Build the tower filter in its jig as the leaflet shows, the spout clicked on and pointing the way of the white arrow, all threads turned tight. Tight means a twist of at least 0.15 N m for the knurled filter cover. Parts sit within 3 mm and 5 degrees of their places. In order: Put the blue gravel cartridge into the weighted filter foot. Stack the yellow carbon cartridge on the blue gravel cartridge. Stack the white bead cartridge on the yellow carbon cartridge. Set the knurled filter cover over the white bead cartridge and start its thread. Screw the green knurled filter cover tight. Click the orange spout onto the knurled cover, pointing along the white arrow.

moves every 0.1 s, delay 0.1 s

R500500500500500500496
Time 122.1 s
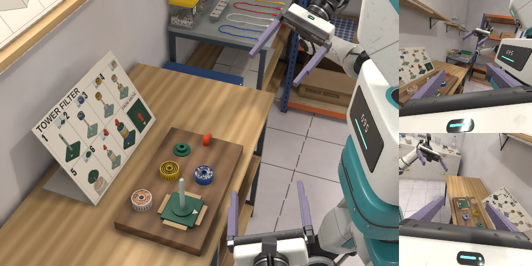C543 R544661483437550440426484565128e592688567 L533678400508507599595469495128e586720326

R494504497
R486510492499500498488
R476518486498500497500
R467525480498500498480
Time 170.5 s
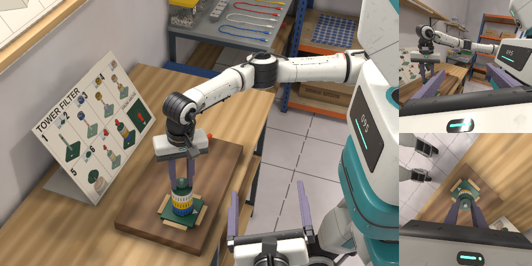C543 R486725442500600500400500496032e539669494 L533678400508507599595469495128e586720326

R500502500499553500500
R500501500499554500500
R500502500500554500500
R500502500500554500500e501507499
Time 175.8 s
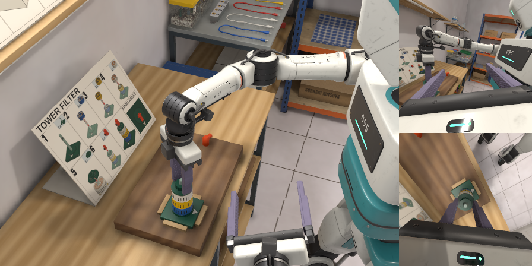C543 R486726442500600500553500415044e538667495 L533678400508507599595469495128e586720326

R500500500501500500460
R500500500501500500460
R500500500500500500460
hold
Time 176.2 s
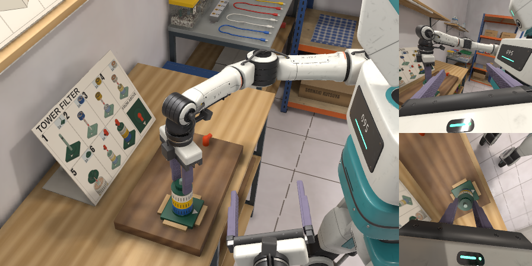C543 R486726442500600501554500416044e538667495 L533678400508507599595469495128e586720326

R500500500500501500461
hold
hold
hold
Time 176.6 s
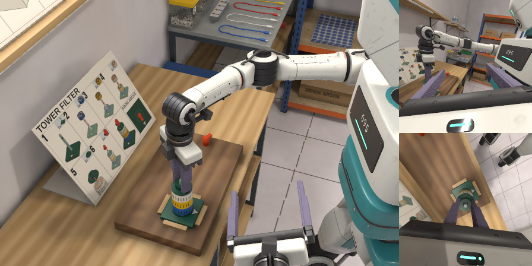C543 R486726442500600500553500415033e538667495 L533678400508507599595469495128e586720326

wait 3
R500500500500522500500
R500501500500546500500
R500501500500553500500
R500501500500553500500
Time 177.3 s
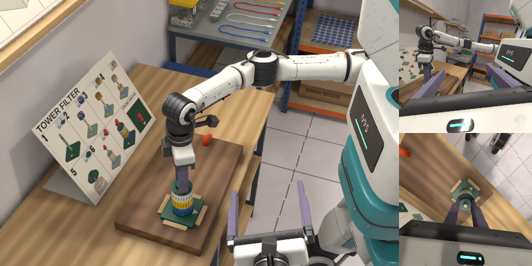C543 R486726442500600500502500400033e538667494 L533678400508507599595469495128e586720326

R500501500500554500500e501506500
R500501500500554500500
R500501500500554500500
R500501501500554500500
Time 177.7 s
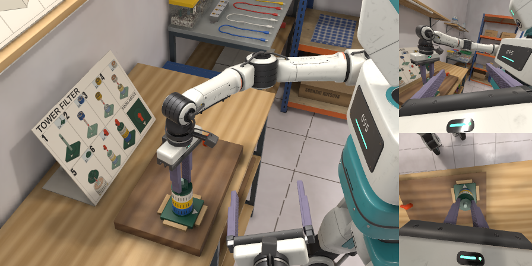C543 R486726442500600500427500431033e539669494 L533678400508507599595469495128e586720326

R500501501500554500500
R500501501500554500500
R500501501500554500500
R500501501500554500500
